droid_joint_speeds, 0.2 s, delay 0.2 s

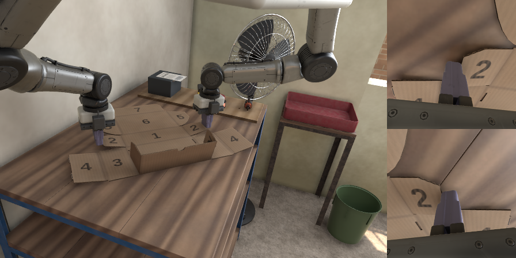R joints 1 32 -44 103 23 -81 61, 299 -199 868, 0 0 -100, -28 -96 0, 0. L joints 38 31 -84 87 45 -67 46, 405 156 868, 0 0 -100, -28 -96 0, 0. Torso joints 592. Base. Camera -322 477 1329, 63 -62 -47, -67 -74 8

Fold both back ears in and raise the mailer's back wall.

[0.02, -0.04, -0.01, 0.05, -0.02, -0.08, 0.04, 1.00, 0.02, -0.09, -0.07, -0.01, -0.19, -0.25, 0.15, 1.00, 0.000, 0.000, 0.000, 0.00]
